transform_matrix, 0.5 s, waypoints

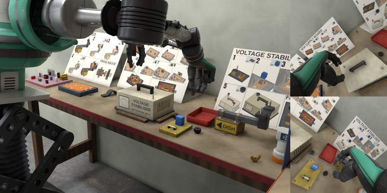R 477 -418 882, 1 0 -100, 100 0 1, 34, tips 15 22 124, 24 71 125, 6 71 125, -10 40 66, -21 39 60. L 503 -107 927, 0 1 -100, -100 0 0, 34, tips 15 -22 124, 24 -71 125, 7 -71 125, -10 -40 66, -21 -39 60. Base. Camera -419 -915 1192, 73 60 -32, 64 -77 1
right matrix: 0.003 1.000 0.009 0.477 1.000 -0.003 0.002 -0.418 0.002 0.009 -1.000 0.882; gripper: 0.034; thumb: 0.015 0.022 0.124; index: 0.024 0.071 0.125; middle: 0.006 0.071 0.125; ring: -0.010 0.040 0.066; little: -0.021 0.039 0.060
left matrix: 0.000 -1.000 -0.001 0.503 -1.000 0.000 0.011 -0.107 -0.011 0.001 -1.000 0.927; gripper: 0.034; thumb: 0.015 -0.022 0.124; index: 0.024 -0.071 0.125; middle: 0.007 -0.071 0.125; ring: -0.010 -0.040 0.066; little: -0.021 -0.039 0.060
base: 0.000 0.000 0.000

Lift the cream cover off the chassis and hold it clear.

right matrix: 0.003 1.000 0.010 0.477 1.000 -0.003 0.003 -0.418 0.003 0.010 -1.000 0.883; thumb: 0.015 0.023 0.124; ring: -0.010 0.041 0.066
left matrix: -0.001 -1.000 -0.001 0.507 -1.000 0.001 -0.001 -0.145 0.001 0.001 -1.000 0.886; thumb: 0.015 -0.021 0.124; ring: -0.010 -0.040 0.065; little: -0.021 -0.038 0.060
